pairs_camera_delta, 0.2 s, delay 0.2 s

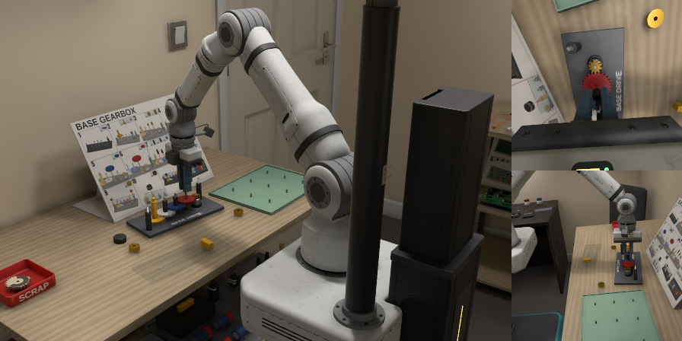R -199 44 1667, 1 93 37, 69 27 -68, 13. Base. Camera 1511, 0 -93 -37

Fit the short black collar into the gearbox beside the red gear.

position x=+0 y=+21 z=+8 rotation rx=-0.1 ry=+0.0 rz=+0.0 grip=-13 | base forward=+0 left=+0 turn_left=+0.0
